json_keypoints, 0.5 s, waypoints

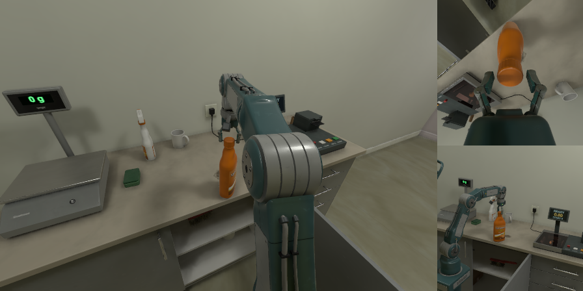R 530 -128 1165, 0 1 -100, 50 87 1, 53. Camera 25 120 1504, 78 -32 -54, -38 -93 0
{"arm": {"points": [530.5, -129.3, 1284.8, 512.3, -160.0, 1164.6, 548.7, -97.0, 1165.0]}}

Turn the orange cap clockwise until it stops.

{"arm": {"points": [530.0, -129.2, 1284.8, 517.5, -150.9, 1164.7, 543.2, -106.5, 1164.9]}}
